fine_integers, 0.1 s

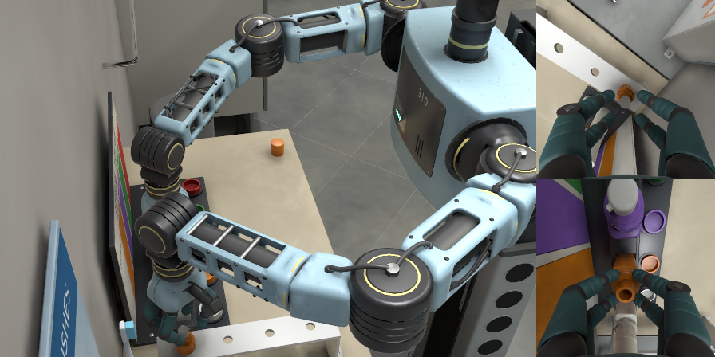R 552 -6 921, 0 0 -100, -100 -3 0, 16, tips 19 -16 130, 19 16 130, -19 16 130, -19 -16 130. L 541 213 968, 0 -1 -100, 80 60 0, 28, tips 19 22 131, 19 -22 131, -19 -22 131, -19 22 131. Base. Camera 510 823 1789, -13 -74 -66, -99 17 0
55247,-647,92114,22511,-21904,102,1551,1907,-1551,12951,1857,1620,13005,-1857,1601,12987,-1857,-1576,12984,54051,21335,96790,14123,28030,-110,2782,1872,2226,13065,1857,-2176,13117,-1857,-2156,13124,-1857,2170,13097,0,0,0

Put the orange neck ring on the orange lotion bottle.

55275,-628,92232,22515,-21909,106,1709,1907,-1751,12951,1857,1820,13005,-1857,1801,12987,-1857,-1776,12984,54047,21236,94403,14128,28038,-94,2737,1872,2141,13040,1857,-2164,13148,-1857,-2179,13132,-1857,2106,13056,0,-10,2
